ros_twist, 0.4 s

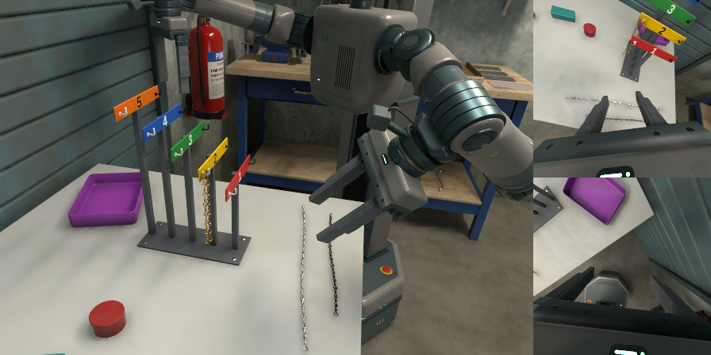R 618 -108 1032, 0 0 -100, 0 -100 0, 128. L 622 493 950, 31 -55 -78, -43 -81 40, 63. Camera 1007 860 1303, -52 -71 -48, -82 58 3

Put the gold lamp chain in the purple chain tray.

right_twist: {linear: {x: 0.000, y: 0.000, z: 0.000}, angular: {x: 0.00, y: 0.00, z: 0.00}}
right_gripper: {position: 0.128}
left_twist: {linear: {x: 0.130, y: -0.132, z: 0.104}, angular: {x: 0.42, y: -0.31, z: -0.47}}
left_gripper: {position: 0.053}
